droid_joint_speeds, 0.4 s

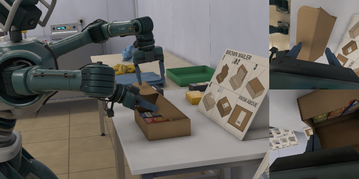R joints 95 46 -110 134 -162 82 105, 486 -149 920, 88 0 -48, 2 100 4, 2. L joints 108 3 -93 68 -78 93 -25, 508 -35 999, 10 1 -100, 100 0 10, 80. Torso joints 307. Base. Camera 213 -1439 1302, 16 96 -23, 98 -17 -7

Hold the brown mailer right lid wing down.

[0.00, 0.00, 0.00, 0.00, 0.00, 0.00, 0.00, 1.00, -0.02, 0.01, -0.01, 0.03, -0.01, -0.02, 0.02, 0.27, 0.000, 0.000, 0.000, 0.000]
